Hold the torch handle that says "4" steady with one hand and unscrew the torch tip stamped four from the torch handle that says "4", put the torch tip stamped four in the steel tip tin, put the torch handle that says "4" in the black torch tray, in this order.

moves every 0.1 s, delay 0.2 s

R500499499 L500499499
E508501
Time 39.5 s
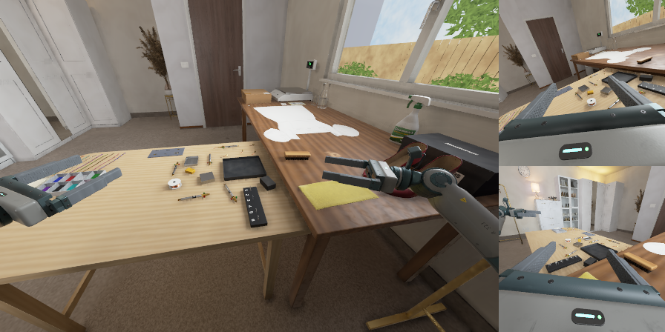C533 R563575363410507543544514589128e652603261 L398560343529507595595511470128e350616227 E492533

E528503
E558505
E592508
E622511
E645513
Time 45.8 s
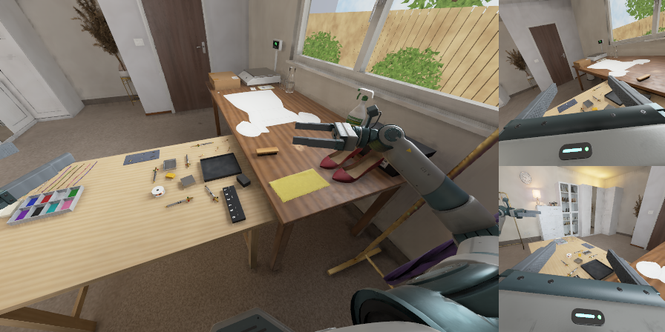C541 R539571380404507526526514595128e646599296 L381556329511507599599511488128e356613207 E483541

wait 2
B502501500
B507505501
B515511502
B523517503
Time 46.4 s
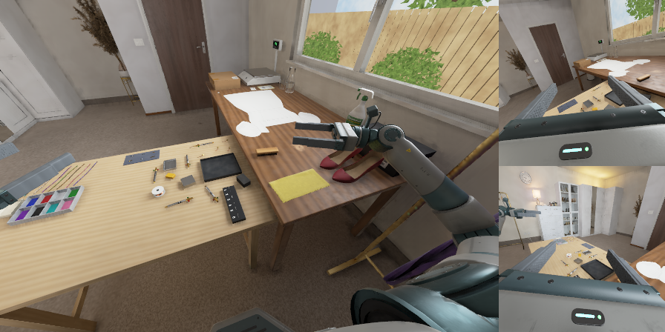C541 R539571380404507526526514595128e646600297 L381556329511507599599511488128e356613207 E483541

B530521504
B537526505
B543530506
B548534506
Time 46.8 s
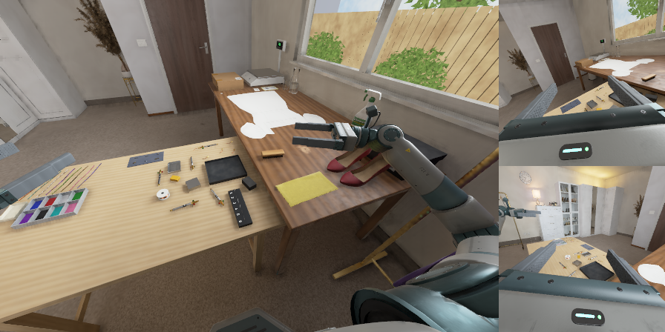C542 R533573376404507527528514595128e638601291 L374558327512507599599511487128e348614205 E483541

L499500499 B552537507
B555540507
B558542508
B560543508
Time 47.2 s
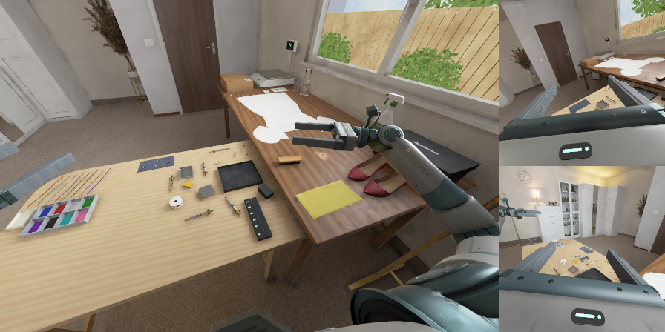C541 R534568379404507526526514595128e640596295 L376553328511507599599511488128e350609205 E483541

B560543508
B559542508
B558541508
B555539507
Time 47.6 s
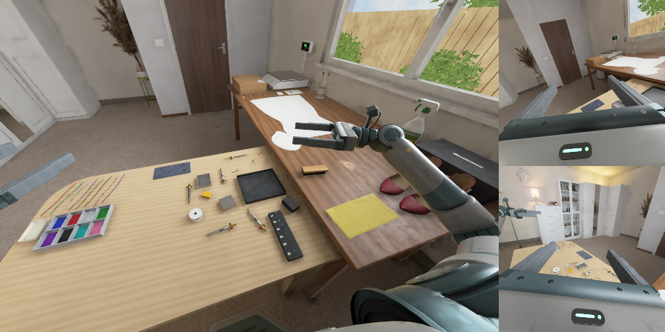C542 R537575377404507528528514595128e641603291 L377560330513507599598511486128e350617207 E483541

B551537507
B547534506
B542530506
B536525505
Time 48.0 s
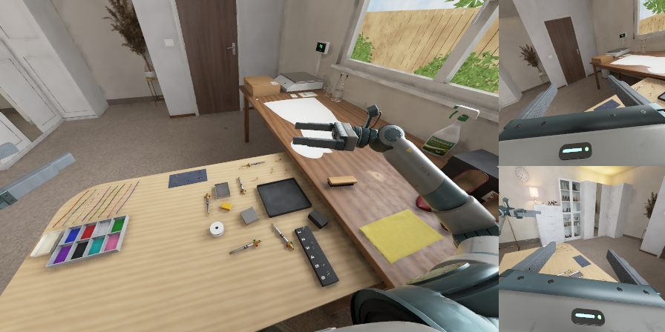C542 R537573377404507527528514595128e642601291 L378559329513507599598511487128e351614206 E483541

B529520504
B521515503
B514510502
hold
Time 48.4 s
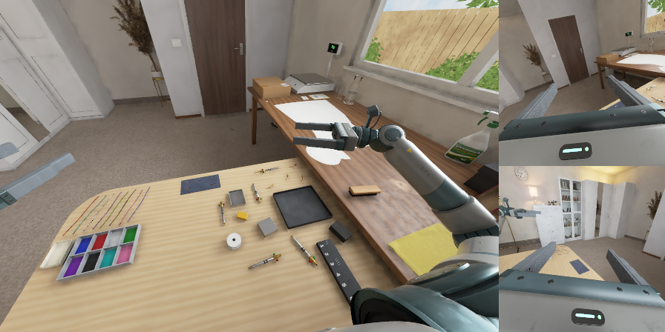C541 R535572378404507526527514595128e641601293 L376558329512507599599511487128e351614206 E483541

hold
hold
hold
hold
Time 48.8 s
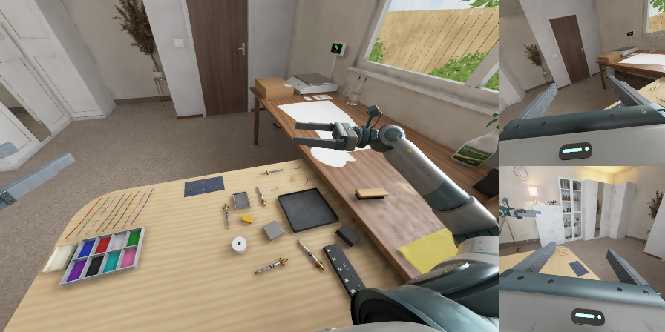C542 R538572375404507527528514595128e644600290 L380557327512507599599511487128e353613204 E483541

hold
hold
hold
R500505502500499498460 L506503501500502503460
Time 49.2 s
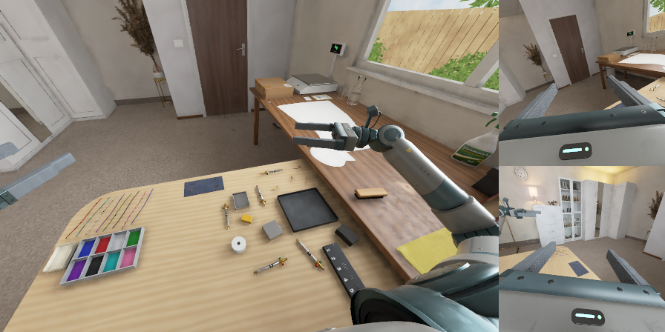C541 R539572377404507527527514595128e644600292 L380557328512507599599511487128e354613206 E483541

R499513507501498495460 L513507505499504506460
R498527515502496489460 L524516512499507512460
R497539522502495485460 L536522517499511517460
R497552529503493480469 L548531523499515522460
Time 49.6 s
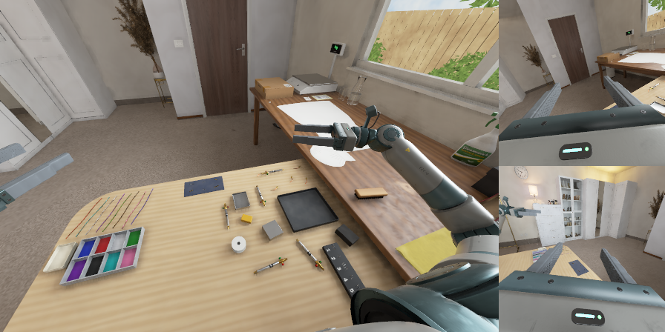C541 R539574378404509526527514595088e644600293 L382558329514508599598514486092e353613206 E483541

R497562534503491476500 L556536526499518526486
R497567537503489474500 L561540528500521528500
R497569538503489473500 L563541528500522528500
R498569538503488473500 L564541528502523528500
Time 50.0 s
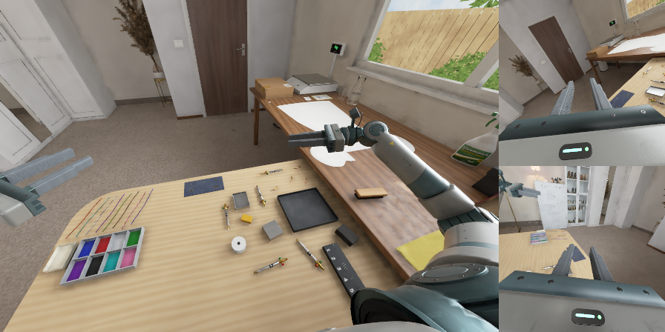C541 R538589386405526519522506597039e640598303 L395567336525513596590534472040e352611211 E483541

R498569537503487473500 L564541528503524527500
R499569537503486473500 L565541528505525527500
R499569538502486474500 L564541528506525526500
R499568538502486474500 L565541527507526525500
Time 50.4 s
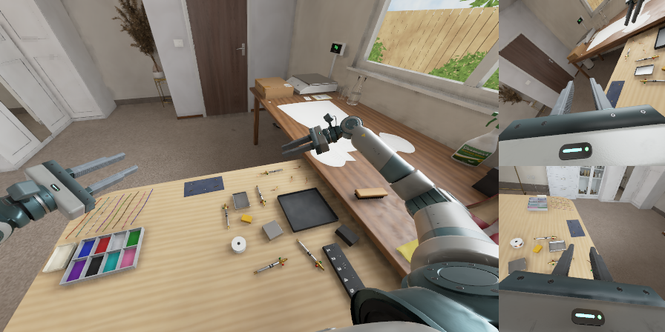C541 R537611399415552508508498600039e628598318 L415580345541523588566559454040e351610224 E483541

R499567538502485475500 L563540526508526524500
R500561534501486476500 L559537524508525522500
R500553530501487479500 L551532521508522519500
R501540523501490483500 L540525516507517514500
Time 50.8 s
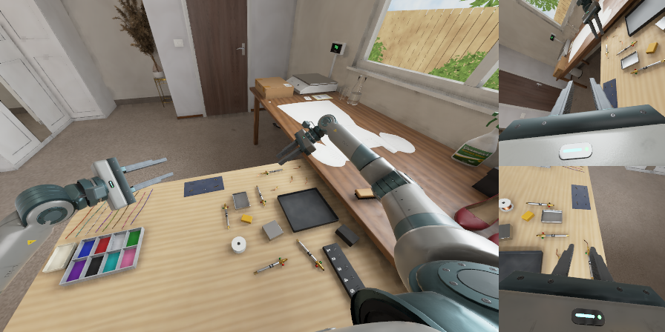C541 R536634411432573496491496599039e610596334 L435594355557531576532577445040e356612240 E483541

R501528515501493488500 L528517511505513510500
R501515508501496493500 L517509505
hold
hold
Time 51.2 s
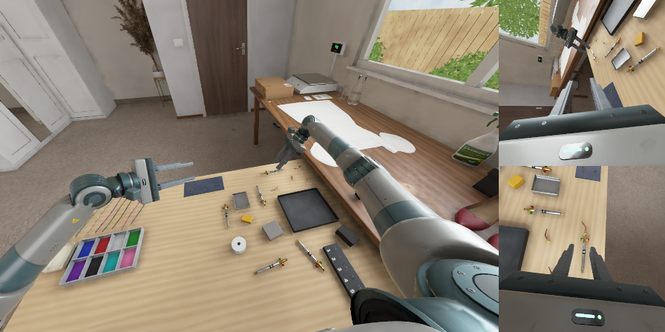C541 R537649419448585488477500597039e592592344 L450603361566536566506585447040e361613252 E483541

R500500499
hold
hold
hold
hold
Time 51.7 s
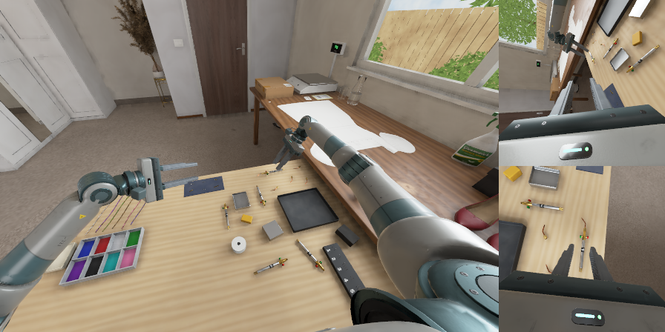C541 R537651421451586488475500597039e589591346 L452604362567537564503585448040e362613255 E483541

R499498498 L500499498
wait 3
R499501499500500500490
R498504499
R495510499500499499500
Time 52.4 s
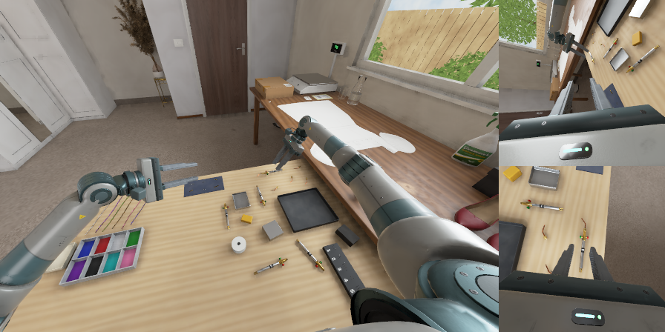C541 R536651421451586488475500597039e590591346 L452604361567537564503585448040e362613254 E483541

R493515499
R492518499 L499498499
R492518499500499500500
R493515499500499500500
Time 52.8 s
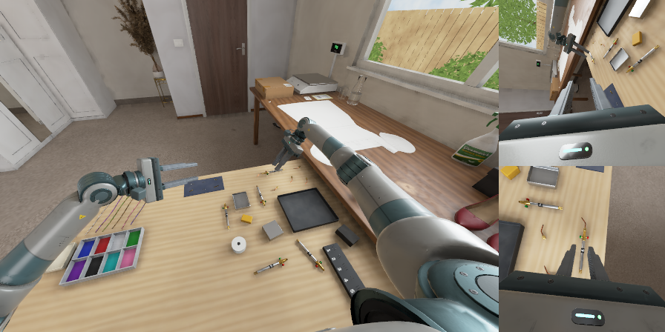C541 R535654421452587487475500597029e588592346 L452604361567537564503585448040e362613254 E483541

R495511499 L500499499
hold
hold
hold
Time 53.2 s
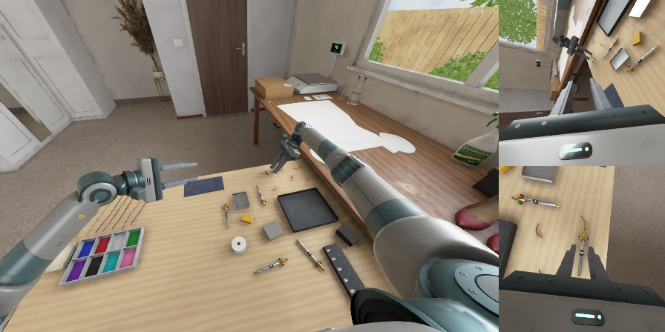C541 R533659421452587487474500596029e584593346 L451604361567537564503585448040e362612254 E483541

R500499498
hold
hold
R500499499500500500470
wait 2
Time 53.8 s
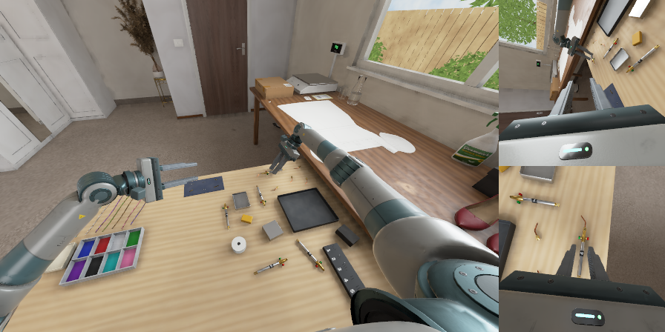C541 R533660421452587487474500596029e584594346 L451604362567537564503585448040e362612254 E483541

hold
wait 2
R499495497 L505502501501502501500
R497491495 L510506503502505503500
R494484490500499502500 L520512508504509506500
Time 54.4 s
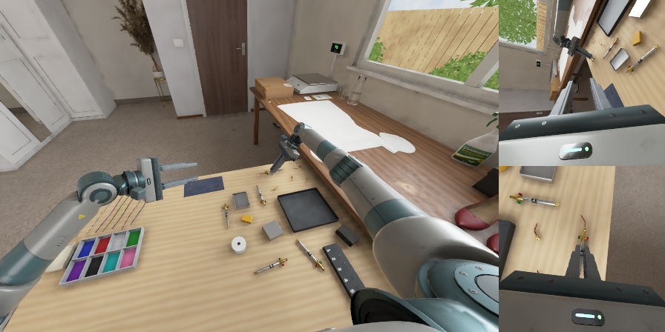C541 R533660421452587486474500596008e583593347 L451604362567537564503585448040e362612254 E483541

R490478483499498504500 L529518512506513509500
R483473472497497509500 L539524516509518511500
R476470462495496514500 L546529519510521512500
R468471452493494519500 L549532521512523512500
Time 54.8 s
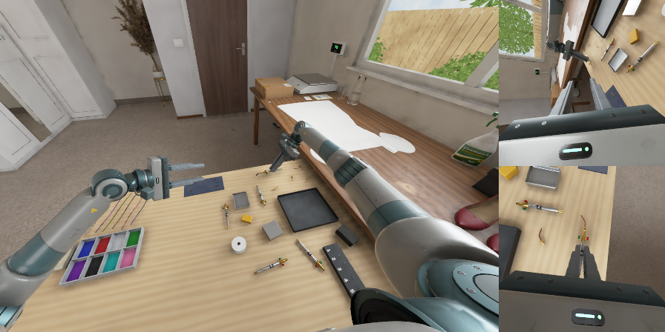C541 R531656418450586486473500596008e587594345 L458609365571539559492587452040e364613259 E483541

R464471445491493523500e515527480 L550533521512523512500
R463474443491492524500e510531479 L548531520512521511500
R466476446492493523500 L546528518510519509500
R473480456493495519500 L539523516508514507500
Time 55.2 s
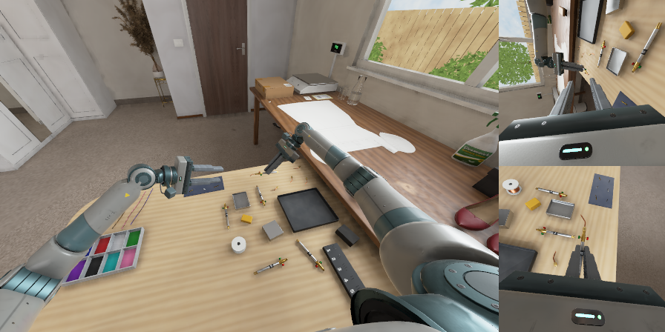C541 R521647403436573477467501594008e594600340 L473619372579542545470590468040e374614272 E483541

R479484467495496515500 L532519513505510504500
R487490480 L522513509
R492495489498498505500 L514508505
R497497495 L507504502501500501500
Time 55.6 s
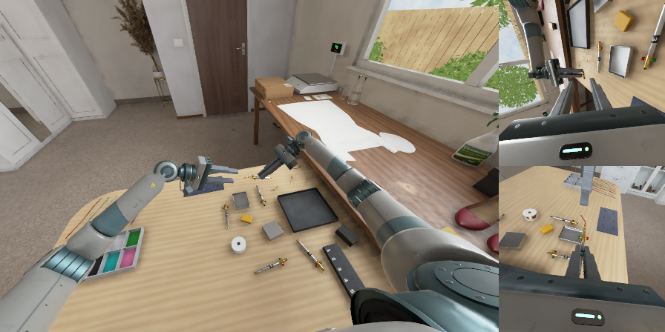C541 R512641389424557468461500592008e598608333 L486627377582545535459589481040e385615282 E483541

hold
hold
hold
hold
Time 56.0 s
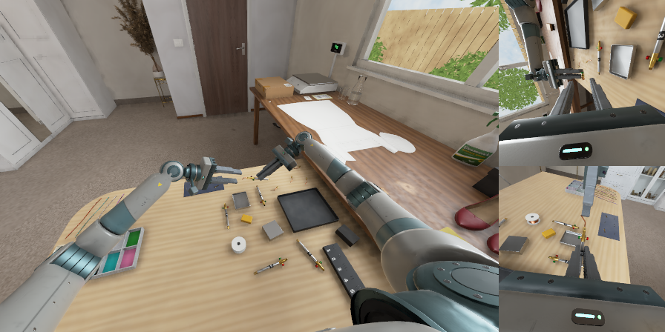C541 R511640388423555467460500592008e598610332 L489629378582545535458589483040e389615284 E483541

L501500500500500500484
L504501501
L508504503
L512506505500500499500
L516509506
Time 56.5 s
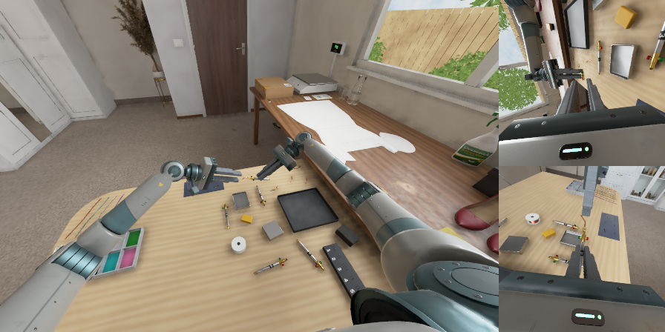C541 R511640388423555467460500592008e598610332 L489629379582545535458589482024e389615285 E483541

L518511507500499499500
L519511507500499499500
L517510507
L513507506
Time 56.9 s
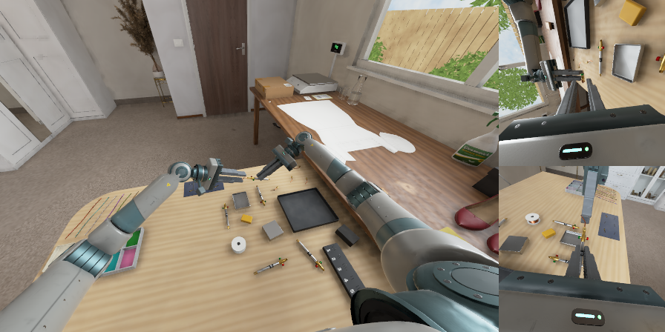C541 R511640388423555467460500592008e598610332 L495633381582545535459590482024e393617287 E483541

L509504504
L504502502
hold
hold
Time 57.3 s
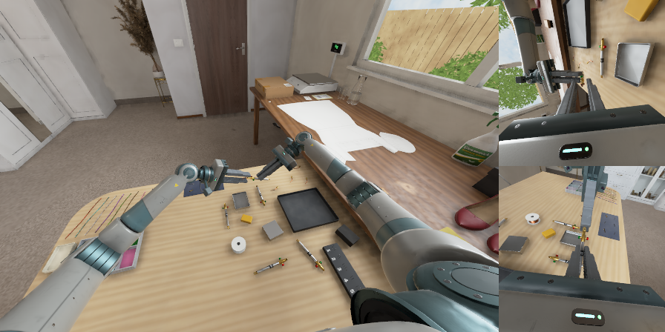C541 R511640388423555467460500592008e597610332 L499635383582544535460590482024e398618288 E483541

hold
L500499498
L500499497500500500476
hold
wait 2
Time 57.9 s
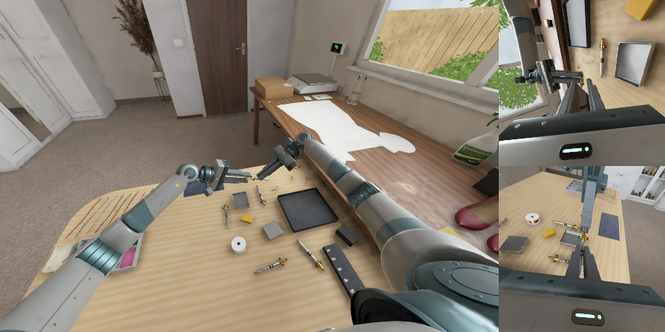C541 R511640388423555467460500592008e598610332 L499636383582544535460590482020e398618289 E483541

L500499499499499499500
L500499499493497497500
L499499499486493494500
L499499499474486489500
L499499499464480485500
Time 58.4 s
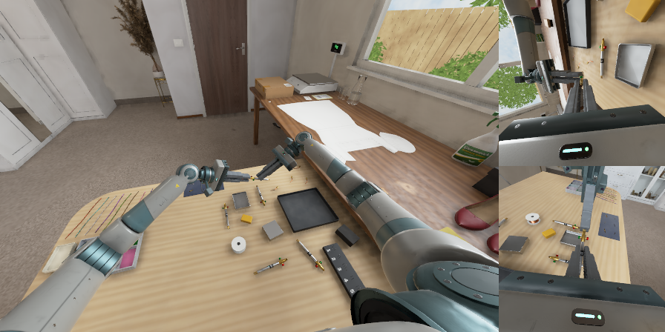C541 R511641388423555467460500592008e597610332 L499636383582544536461590480008e398618288 E483541

L500499498453474480500
L500499499445470477500
L500499499440468474500
L500499499438467474500
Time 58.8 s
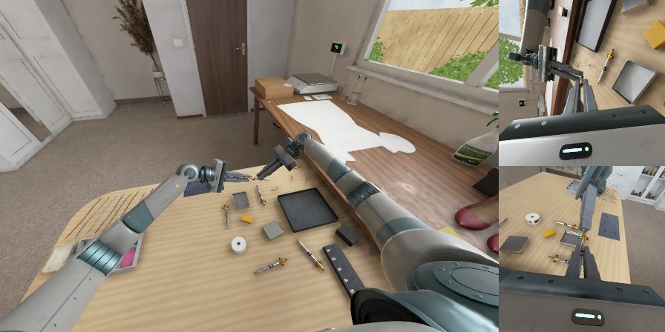C541 R511640388423555467460500592008e597610332 L499636383582544536481581444007e399619288 E483541

L500499498438466473500
L500499498438466474500
L499499498438466474500e509508498
L499498499437466473500
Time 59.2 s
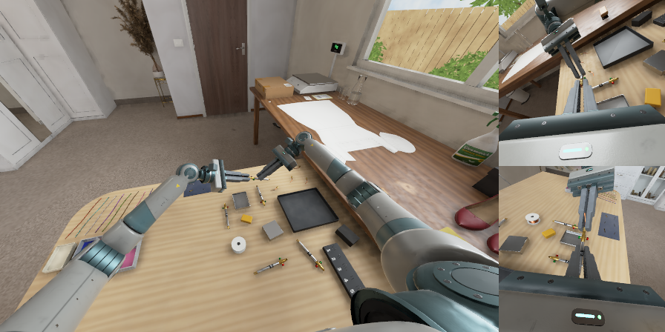C541 R511640388423555467460500592008e598610332 L499636383582545535526526407007e400620288 E483541

L500499499437466473500
L500499499437466473500
L500499499438467473500
L500499499438467473500
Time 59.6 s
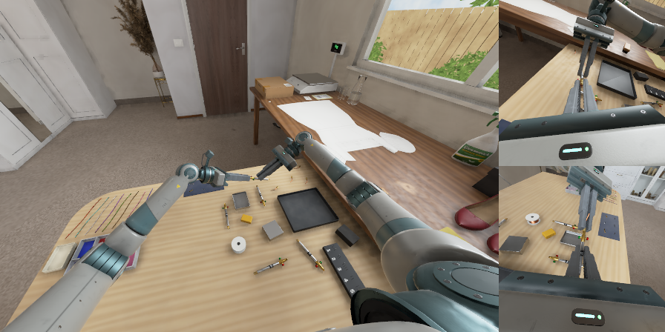C541 R511640388423555467460500592008e597610332 L499636383582545536555453431007e402623287 E483541

L500499499437466474500
L500498498437466474500
L500498498437466474500
L500499498438466473500
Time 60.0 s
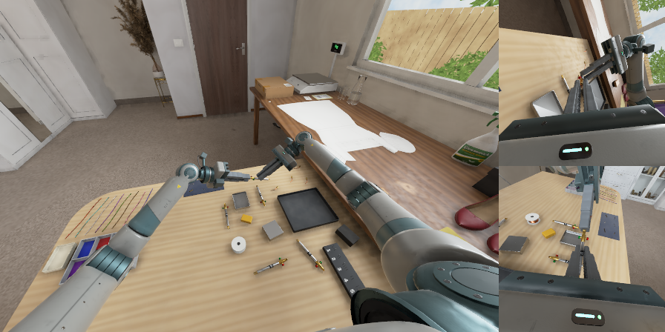C541 R511640388423555467461500592008e598609332 L499636383582544535547412501007e405625286 E483541

L500499499443470476500e514508498
L500499499460479483500
L499498499479489491531
hold
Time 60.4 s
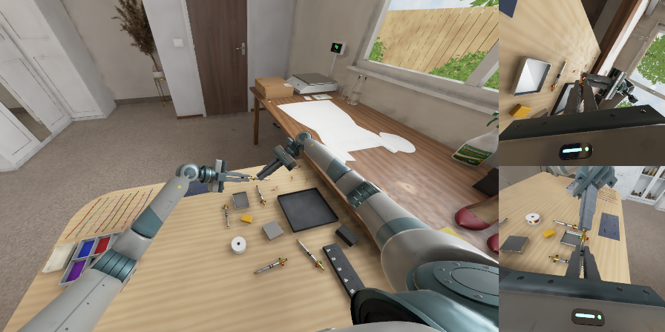C541 R511640388423555467460500592008e597609332 L499636383582545535508429570007e408627285 E483541

hold
hold
L500499499506503502500
L500499499523513510500
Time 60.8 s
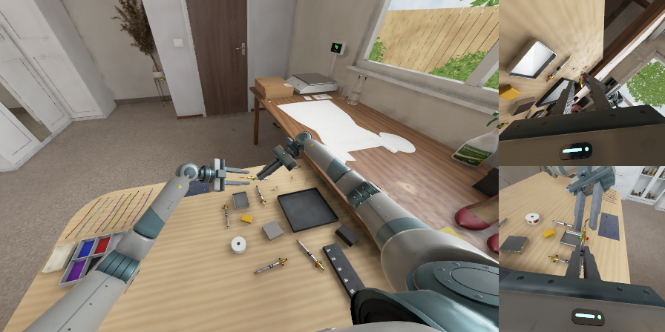C541 R511640388423555467460500592008e597610332 L499636383582545535496443582038e409628285 E483541

L500499499542523518500
L499499499556530523500
L499499498561533525500
L499499498563534526500
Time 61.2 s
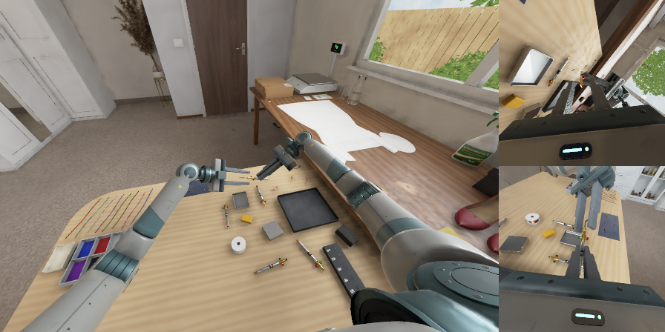C541 R511640388423555467460500592008e597610332 L499636383582545535509429570038e408627286 E483541

L499498499564534527500
L499499499564534527500
L500499499563534526500
L499499499563534526500
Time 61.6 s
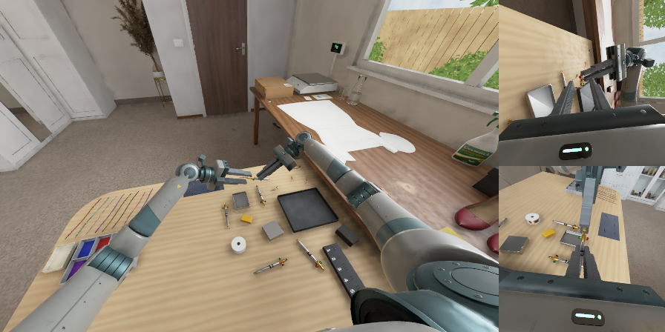C541 R511640388423555467460500592008e597610332 L499636383582545535548412500038e405624286 E483541

L499499499563534526500
L499499499563534527500
L500499498563534527500e497496502
L500498499564534527500
